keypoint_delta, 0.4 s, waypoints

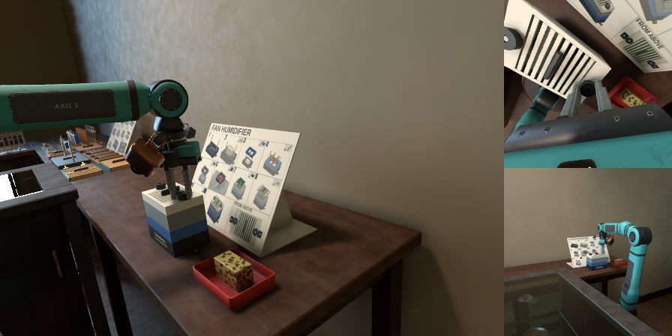R -196 258 749, 0 100 0, 100 0 -7, 26. Camera 407, -3 27 96, 100 10 0

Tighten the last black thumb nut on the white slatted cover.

R500500500529500508471500493
